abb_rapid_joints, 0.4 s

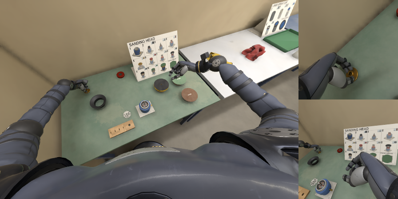R joints 22 58 -26 105 97 -51 18, 500 -203 242, -19 71 -68, 97 26 0, 5, tips 16 33 125, 16 62 125, 7 44 75, -10 40 66, -21 39 60. L joints 41 41 -48 54 46 -38 21, 651 434 21, 0 0 -100, -99 -17 0, 16, tips 15 -29 125, 24 -60 126, 6 -60 126, -10 -40 66, -21 -39 60. Torso joints 856. Base. Camera 115 -10 690, 48 -7 -87, -14 -99 0
T_ROB_R: MoveAbsJ [22.1,58.2,-26.0,105.5,96.9,-50.5,17.7], vmax, fine, tool0;
T_ROB_R: g_MoveTo 5.1;
T_ROB_R: Set_thumb [15.6,32.5,124.7];
T_ROB_R: Set_index [15.6,61.5,125.4];
T_ROB_R: Set_middle [6.6,43.7,74.5];
T_ROB_R: Set_ring [-9.7,40.1,65.8];
T_ROB_R: Set_little [-21.3,39.4,59.7];
T_ROB_L: MoveAbsJ [41.4,41.4,-48.4,53.6,45.9,-38.2,21.2], vmax, fine, tool0;
T_ROB_L: g_MoveTo 16.1;
T_ROB_L: Set_thumb [15.3,-29.0,124.7];
T_ROB_L: Set_index [24.0,-60.1,125.7];
T_ROB_L: Set_middle [6.3,-60.1,126.1];
T_ROB_L: Set_ring [-9.7,-40.5,65.7];
T_ROB_L: Set_little [-21.4,-39.0,59.9];
Set_torso [856.3];
Set_base [0.0,0.0,0.0];

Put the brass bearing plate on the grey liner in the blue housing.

T_ROB_R: MoveAbsJ [22.2,58.2,-26.0,105.5,96.9,-50.6,17.7], vmax, fine, tool0;
T_ROB_R: g_MoveTo 5.2;
T_ROB_R: Set_thumb [15.6,32.3,124.8];
T_ROB_R: Set_index [15.7,61.6,125.9];
T_ROB_R: Set_middle [6.6,43.7,74.6];
T_ROB_R: Set_ring [-10.0,40.9,65.2];
T_ROB_R: Set_little [-21.1,39.4,59.8];
T_ROB_L: MoveAbsJ [41.4,41.3,-48.5,53.4,46.0,-38.2,21.2], vmax, fine, tool0;
T_ROB_L: g_MoveTo 0.0;
T_ROB_L: Set_thumb [15.7,-37.3,122.6];
T_ROB_L: Set_index [22.8,-54.3,124.6];
T_ROB_L: Set_middle [6.3,-53.8,123.9];
T_ROB_L: Set_ring [-9.7,-40.5,64.7];
T_ROB_L: Set_little [-21.2,-39.5,59.8];
